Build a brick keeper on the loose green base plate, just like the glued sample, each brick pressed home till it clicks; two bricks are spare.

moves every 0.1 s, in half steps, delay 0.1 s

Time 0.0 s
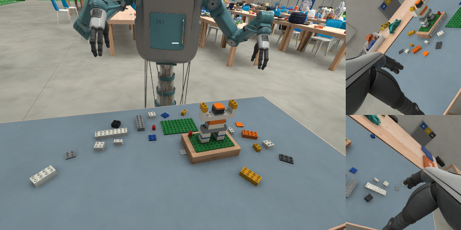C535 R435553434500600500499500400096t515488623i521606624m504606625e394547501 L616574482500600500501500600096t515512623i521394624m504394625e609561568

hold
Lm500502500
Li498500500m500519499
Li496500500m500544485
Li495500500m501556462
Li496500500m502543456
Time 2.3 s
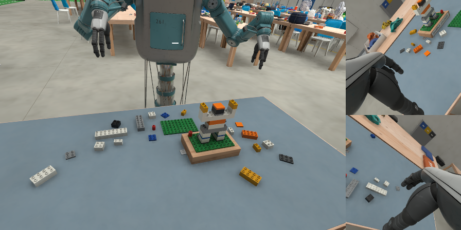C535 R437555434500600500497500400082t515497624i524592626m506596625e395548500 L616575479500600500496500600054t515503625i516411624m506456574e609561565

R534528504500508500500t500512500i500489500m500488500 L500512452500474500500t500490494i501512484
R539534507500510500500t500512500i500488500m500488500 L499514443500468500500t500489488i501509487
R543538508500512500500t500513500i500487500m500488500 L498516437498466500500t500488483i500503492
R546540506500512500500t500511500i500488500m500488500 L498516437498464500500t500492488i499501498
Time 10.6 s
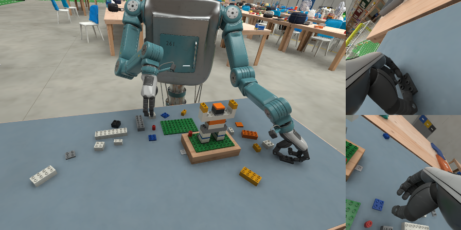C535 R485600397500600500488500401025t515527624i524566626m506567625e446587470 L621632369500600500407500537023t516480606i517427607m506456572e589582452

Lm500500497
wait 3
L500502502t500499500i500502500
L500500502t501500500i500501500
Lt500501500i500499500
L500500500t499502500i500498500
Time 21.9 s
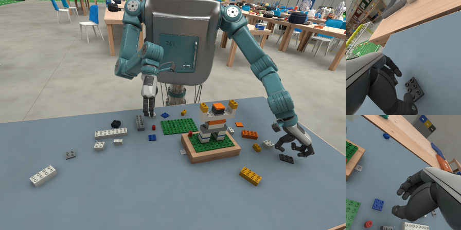C535 R485600397500600500488500401025t515527624i524566626m506567625e446587470 L621626369500600500407500538028t516483607i516424607m506456574e611570451

L500530502
L500528500t500497500i500503500
L500520500t501495500i501505500
L500510500
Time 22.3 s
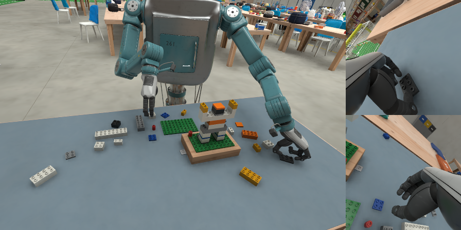C535 R485600397500600500488500401025t515527624i524566626m506567625e446587470 L621631369500600500407500538025t516481607i516426608m506456574e609571451

Lt501496500i501505500
Lt500501500i500501500
Lt499498499i500504499m500500499
Lm500500497
L500502500t500497499
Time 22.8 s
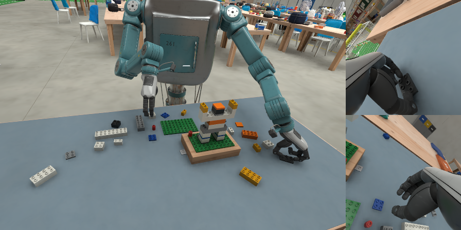C535 R485600397500600500488500401025t515527624i524566626m506567625e446587470 L621632369500600500407500538023t516480607i517428608m506456574e609572451

Lt500496499i500504499m500500497
Li501505499m500500497
Lm500500497
Lm500500497
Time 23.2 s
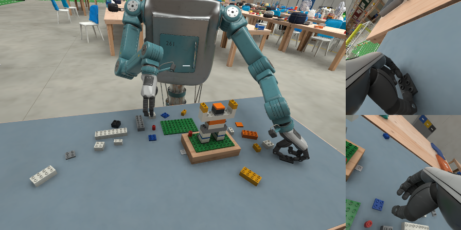C535 R485600397500600500488500401025t515527624i524566626m506567625e446587470 L621631370500600500407500538023t516480607i517428607m506456570e609572451

Lt501496499i501504499
Lt501495499i501504499m500500498
Li501505499m500500498
L500500500t500494498i500506498
L500492500t500494498m500499498
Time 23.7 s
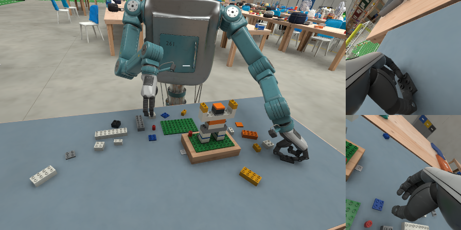C535 R485600397500600500488500401025t515527624i524566626m506567625e446587470 L621631370500600500407500538020t517478607i517430607m506456566e609572451

L500478500m500499498
L496458504500506500500t500497499i501504499m500499498
L490444512500512500500t500498499m500500499
L477434529500518500500
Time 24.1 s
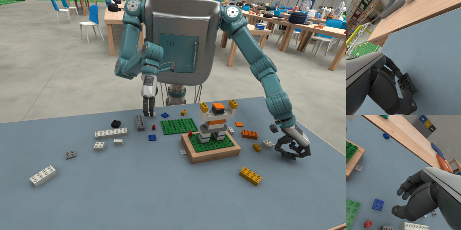C535 R485600397500600500488500401025t515527624i524566626m506567625e446587470 L620624371500600500409500542020t517478607i517430608m507455564e613570453

L461430545500522500500t500497498i501505498e553488536
L444438558500524500500t500496498i501506498e549488538
L434452566502522500500t500495498m500500499
L426466568502522500500i501507497
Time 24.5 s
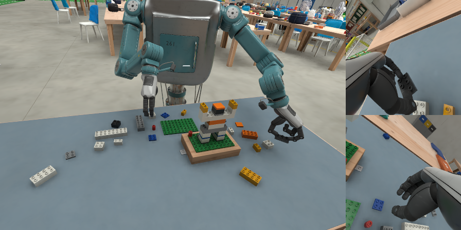C535 R485600397500600500488500401025t515527624i524566626m506567625e446587470 L609611382501600499417501556020t517477607i517430608m507455564e623569461

L420476565502524502500t500494498i501508497
L416484563502524502500
L412490561502522500500
L408496557502522500500t500493498i501509497e484516497
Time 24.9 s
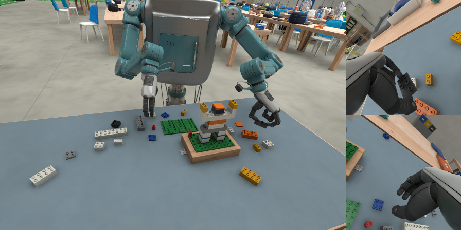C535 R485600397500600500488500401025t515527624i524566626m506567625e446587470 L592606396501600499428501569020t517477607i517430608m507455563e624571465

L404500553502524500500
L404502549502524500500
L403506545502524502500t500494498i501508497
L403508541502524502500t500496498i501505498
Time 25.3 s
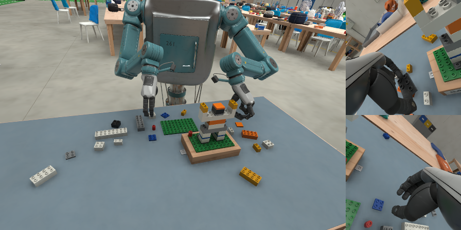C535 R485600397500600500488500401025t515527624i524566626m506567625e446587470 L571607406500600500441500581020t517477607i517430608m507455563e617576464

L401512539500522500500t500497498m500500501
L401514535500522500500e443524480
L399516531502524500500m500500502e441520478
L399520525502524500500e437522482
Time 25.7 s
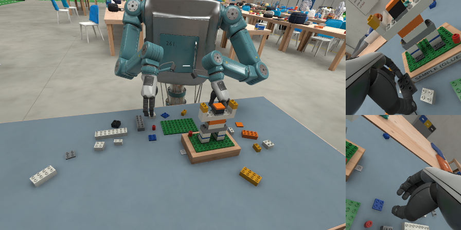C535 R485600397500600500488500401025t515527624i524566626m506567625e446587470 L550610413501600500456500590020t517477607i517430608m507455564e605582459

L399526523500524502500e434522486
L401532517500522502500e436518490
L408540511500522502500t499496499i501506498
L428548508500520500500t499497499
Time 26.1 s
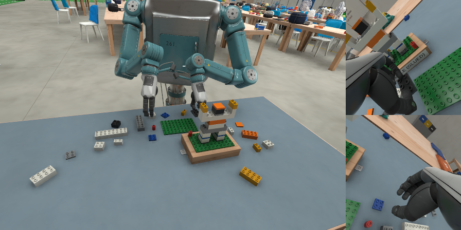C535 R485600397500600500488500401025t515527624i524566626m506567625e446587470 L529616417500600500471500596020t517477607i517430608m507455565e591586457

L454550505500516500500t499496499m500500499
L480542501t500495498i501507497
L496530500t500494498m500500498
L500516500500500502500t500495498
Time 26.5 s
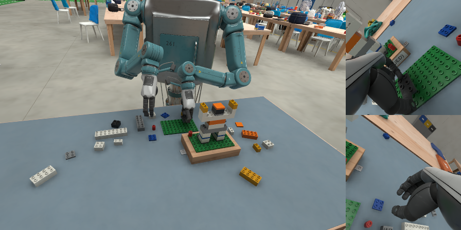C535 R485600397500600500488500401025t515527624i524566626m506567625e446587470 L523625418501600500478500598020t516478607i517430608m507455564e588588459

L500506500t500497498i501505498
Lm500500501
hold
Lt500497499m500500502
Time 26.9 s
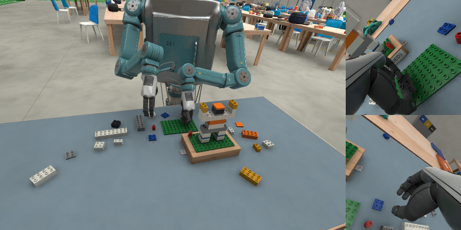C535 R485600397500600500488500401025t515527624i524566626m506567625e446587470 L523626418500600500478500598020t516477607i517430608m507455564e588588459

hold
L500502498
L502506498
L502512496500502500500
L502512498
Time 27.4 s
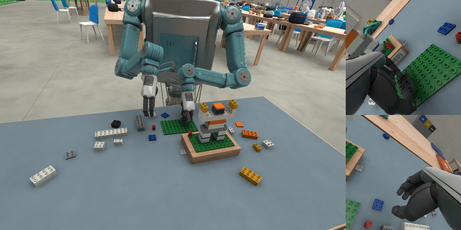C535 R485600397500600500488500401025t515527624i524566626m506567625e446587470 L523627417500600500478500598020t516478607i517430608m507455565e589588459

L502510498
L500508500
L500508500
L500508500
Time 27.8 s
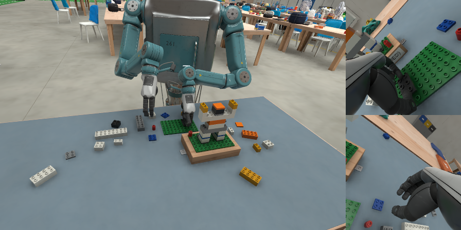C535 R485600397500600500488500401025t515527624i524566626m506567625e446587470 L524629417500600500479500598020t516478607i517430608m507455565e589589460

L500514500t500496499
L500520500i501506498m500500499
L502524502t500495499i501507498
L502530502t501494499m500500498
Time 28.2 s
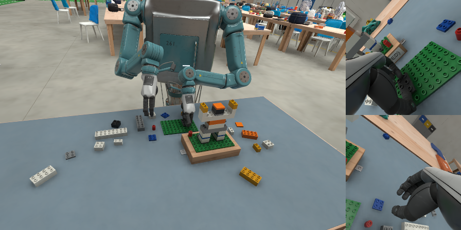C535 R485600397500600500488500401025t515527624i524566626m506567625e446587470 L523629417499600499479501598020t516477606i517430607m507455565e589589460

L502534502t501493499i501509499e502502502
L502534502i501509499
hold
hold
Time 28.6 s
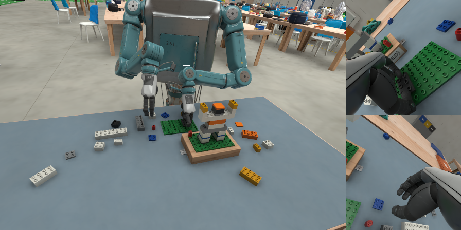C535 R485600397500600500488500401025t515527624i524566626m506567625e446587470 L523629417499600499479501598020t515477605i517429606m507455563e589588460

L502514500
L502500500
L500498500502498498500
L500500502500496498500
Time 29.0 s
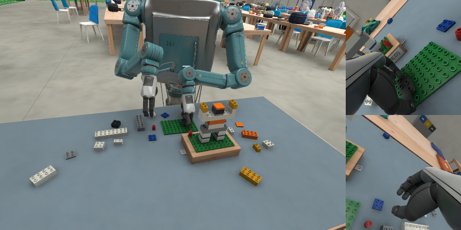C535 R485600397500600500488500401025t515527624i524566626m506567625e446587470 L523629417500600500478500598020t516478607i517431608m507455563e589589459

Li501507497
L500502502t501495498i501505498
Lt501496498i501504498
L498502502m500500501
L498502500
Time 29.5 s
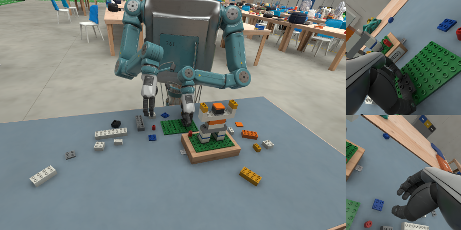C535 R485600397500600500488500401025t515527624i524566626m506567625e446587470 L523629417500600500477500597020t516477607i517430608m507455563e588589460

Lm500500502
L500502498
L502502498
Li501506499
L502504500t501495498i501506498m500500499
Li501507498
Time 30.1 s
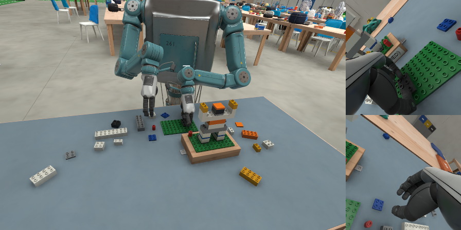C535 R485600397500600500488500401025t515527624i524566626m506567625e446587470 L523629417500600500477500597020t516477607i517430608m507455565e588589460

Lt500494498i501508498m500500498
L500508500t500493498i501509497
L500514500
L502518502
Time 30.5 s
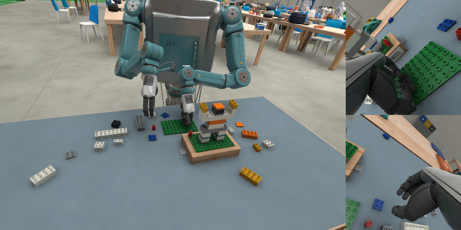C535 R485600397500600500488500401025t515527624i524566626m506567625e446587470 L523629417500600499477501597020t516477607i517430607m507455563e588589460

L502524502
L502528502
L502526502
L502528502
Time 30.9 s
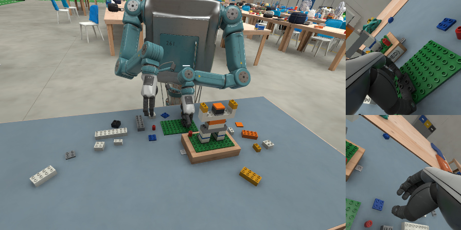C535 R485600397500600500488500401025t515527624i524566626m506567625e446587470 L523630417500600499477501597020t516477606i517430607m507455563e588589461

hold
hold
R499496484500502500500e492488486 L502514502t501496500i501505500
R497492468500504500500e485474469 L502502502t500499500i500501500
R494484452500508500500e483458455 L502500502t500501500i500499500
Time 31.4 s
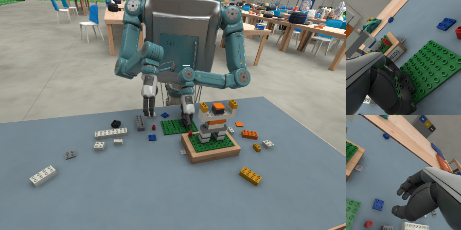C535 R485599395500600500487500401025t515527624i524566626m506567625e445584467 L523630417500600500477500597020t516477606i517430607m507455563e588589460

R492478442500510500500e484446447 Lt500502500i500498500
R492470428500512500500e498436444 Lt499503500i499497500
R490468426500514500500e516442450 L500498500t499504500i499496500
R499476466498516498500e515472476 L500490500i499496500
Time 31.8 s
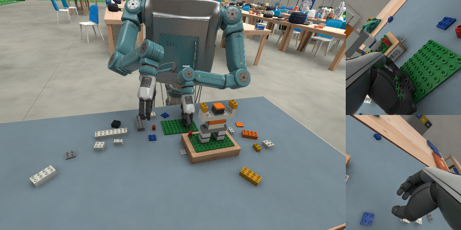C535 R483594381499600501479500402025t515527624i524566626m506567625e445572455 L523630417500600500477500597023t516480606i517428607m507455563e589589460

R505494520498516498500e498498500 L502482500500504500500t500502500m500501503
R510516560498516500500e474512513 L504474502500512500500m500501507
R512536576500516500500e467522523 L512470502500518500500t501501500i500499501m500502508
R511552580502514500500e481536533 L526470505500526500500m500501507
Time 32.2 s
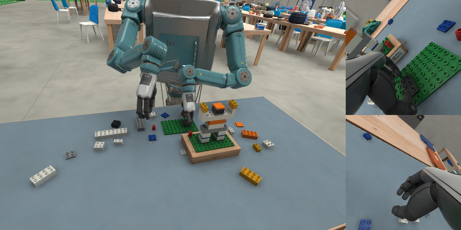C535 R484595387500600499468499405025t515527624i524566626m506567625e441574457 L524626418500600500483500598027t515482606i516424607m507456567e592587459

R512560576502514500500e493544542 L540470505500532502500m500500505
R512570568500516500500 L550476508500534500500
R510574556500516500500 L552482510500534500500
R507572540502512500500 L552490510502536500500
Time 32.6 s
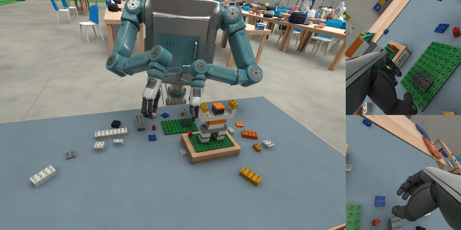C535 R486608402500600499457499410025t515527624i524566626m506567625e440583467 L533620419500600499506501600027t516482606i516424608m507457574e608581460

R503562524502510500500 L554494510502536500500e586448517
R502546512500508500500 L556496510500534500500e583442521
R500530504 L556498510500534500500
R500516500500502500500 L556502512502536500500
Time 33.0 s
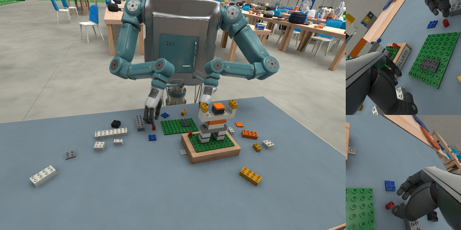C535 R487619407500600500452500413025t515527624i524566626m506567625e441587471 L543619421500600500528500596027t516482606i516424608m507457574e621572463

L556504512502536500500
L556506510500534502500
L556508510500534502500
L554512510500536500500
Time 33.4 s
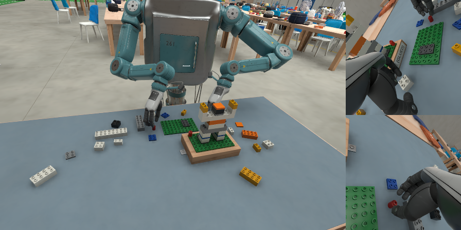C535 R487621407500600500451500413025t515527624i524566626m506567625e441587471 L556620424500600500555500584027t516482606i516424608m507457574e638556472

L552514510500534500500
R500500500 L544518507502530500500
L534518505502524500500
L520516503500516500500
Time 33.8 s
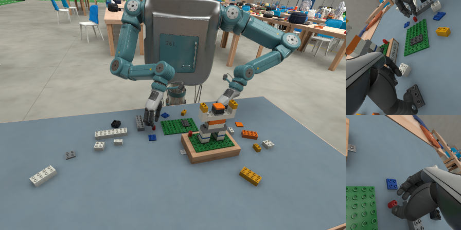C535 R487621407500600500451500413025t515527624i524566626m506567625e441587471 L565622426500600500571500570027t516482606i516424608m507457574e642549476

L510514500500510500500
L504508500500506500500
hold
hold
